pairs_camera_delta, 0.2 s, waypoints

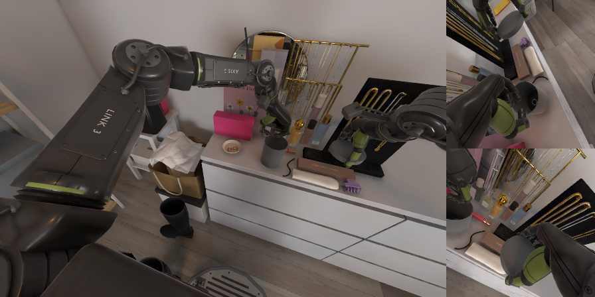R 355 6 471, 0 70 72, 32 -68 66, 82, tips 15 -1 125, 21 95 126, 4 97 125, -12 91 122, -27 91 109. L 170 -44 581, -15 66 73, -98 -22 -1, 6, tips 17 -31 106, 18 -62 108, 7 -43 73, -10 -41 64, -22 -40 58. Camera 518, 0 -70 -72

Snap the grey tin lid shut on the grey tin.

R: position x=-27 y=-15 z=+15 rotation rx=-0.1 ry=+0.1 rz=-0.1 grip=-15 thumb thumb_x=+2 thumb_y=+46 thumb_z=-6 index index_x=-1 index_y=-26 index_z=+0 middle middle_x=+0 middle_y=-16 middle_z=+0 ring ring_x=+1 ring_y=-6 ring_z=+0 little little_x=+0 little_y=+2 little_z=+0 | L: position x=-38 y=-21 z=-16 rotation rx=-0.1 ry=+0.0 rz=+0.0 grip=+7 thumb thumb_x=+0 thumb_y=+4 thumb_z=+0 index index_x=-1 index_y=-5 index_z=+0 middle middle_x=+0 middle_y=+0 middle_z=+0 ring ring_x=+0 ring_y=+0 ring_z=+1 little little_x=+0 little_y=+0 little_z=+0
